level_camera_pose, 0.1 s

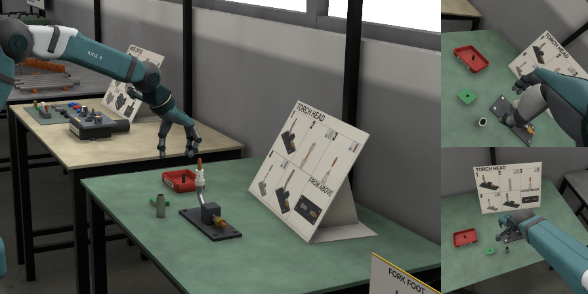R -113 518 1852, -10 100 2, 84 7 54, 61, tips 15 9 124, 21 85 125, 4 85 125. Camera 693, 0 26 97, 100 -1 0
R472630713490600502584507554061t500500500i500500500m500500500

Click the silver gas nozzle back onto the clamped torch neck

R465638712497600501578502562052t500504500i500498500m500499500
